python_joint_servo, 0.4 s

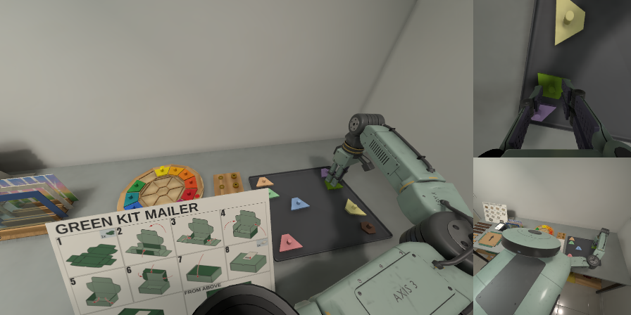R joints 68 95 -87 71 94 -95 -28, 754 -333 847, 0 0 -100, -52 86 0, 34. Torso joints 608. Base. Camera 241 11 1347, 76 10 -64, 12 -99 0
arm.servo_j([1.183, 1.660, -1.512, 1.236, 1.634, -1.657, -0.483])
arm.gripper.move(0.034)
torso.move(0.608)
base.move(0.000, 0.000, 0.000)

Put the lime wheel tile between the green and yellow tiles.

arm.servo_j([1.185, 1.640, -1.520, 1.243, 1.618, -1.643, -0.481])
arm.gripper.move(0.000)
